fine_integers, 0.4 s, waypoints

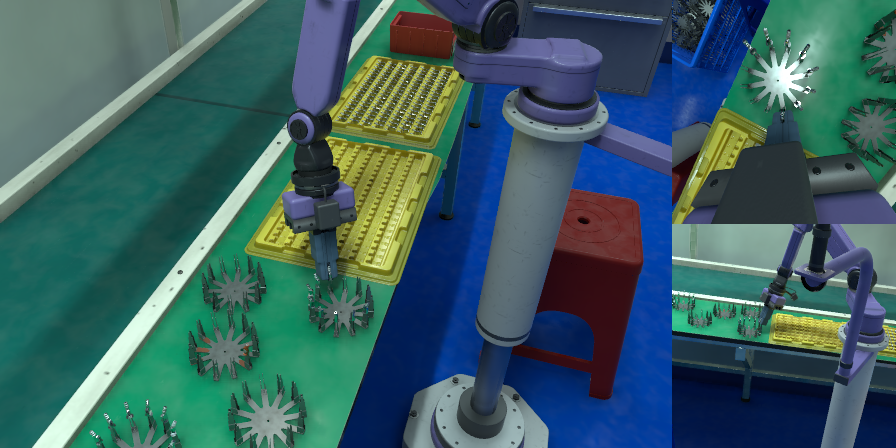R 430 -100 38, 16 30 -94, 91 -41 2, 4. Camera 904 396 673, -55 -55 -62, -71 71 0
42965,-10027,3828,-24682,-16025,-4429,369

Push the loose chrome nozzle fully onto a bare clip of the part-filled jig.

42925,-10044,4073,-24806,-16104,-4052,49
